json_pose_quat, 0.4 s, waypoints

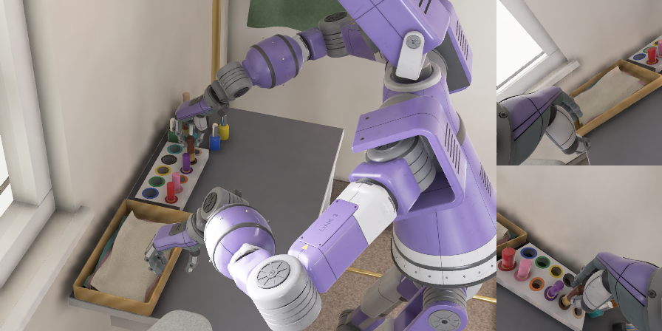R 551 -224 92, 0 0 -100, 100 0 0, 12, tips 15 32 124, 25 59 126, 6 59 125, -10 43 56. L 441 214 118, 1 0 -100, -100 0 -1, 42, tips 15 -18 124, 21 -75 125, 4 -75 125, -12 -76 122. Base. Camera 66 1254 1281, 17 -76 -63, -97 -25 4
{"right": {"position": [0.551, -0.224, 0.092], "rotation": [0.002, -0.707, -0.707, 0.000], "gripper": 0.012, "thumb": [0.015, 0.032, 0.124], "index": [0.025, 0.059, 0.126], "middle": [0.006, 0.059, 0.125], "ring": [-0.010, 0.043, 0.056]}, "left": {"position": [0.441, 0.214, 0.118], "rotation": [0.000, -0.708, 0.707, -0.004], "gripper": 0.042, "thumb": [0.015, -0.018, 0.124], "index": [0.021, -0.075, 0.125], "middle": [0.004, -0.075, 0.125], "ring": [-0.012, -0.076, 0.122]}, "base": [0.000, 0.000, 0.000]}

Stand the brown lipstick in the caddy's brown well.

{"right": {"position": [0.550, -0.223, 0.090], "gripper": 0.000, "thumb": [0.017, 0.043, 0.121], "index": [0.023, 0.052, 0.124], "middle": [0.006, 0.056, 0.124]}, "left": {"position": [0.441, 0.215, 0.118], "thumb": [0.015, -0.018, 0.125], "index": [0.021, -0.075, 0.126], "ring": [-0.012, -0.075, 0.122]}}
